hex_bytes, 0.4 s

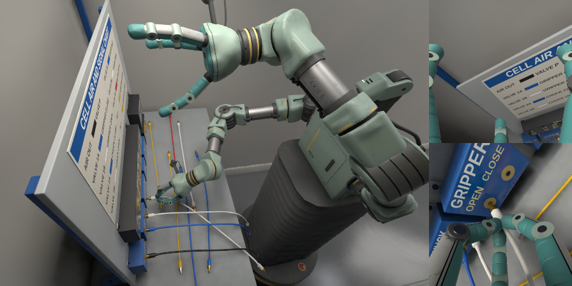R -155 803 428, -80 56 -19, 55 83 14, 1, tips 0 -5 144, 9 4 146, -9 4 146. L -89 196 352, -96 17 -20, -20 0 98, 142, tips 0 82 147, 71 -41 147, -71 -41 147. Base. Camera 1732, 6 74 67, 100 -8 0

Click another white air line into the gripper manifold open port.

8077D384A800800800FFF8008008008008008008008008008018017FA800800800000800800800800800800800800800800800800
